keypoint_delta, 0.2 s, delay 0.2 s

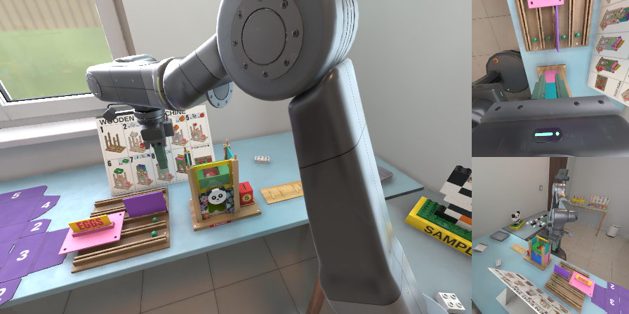R -208 317 479, 0 100 0, -28 0 96, 19. Base. Camera 1303, -2 54 84, 100 3 0

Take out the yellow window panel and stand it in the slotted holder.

R590455496500500501500500501 B500500500
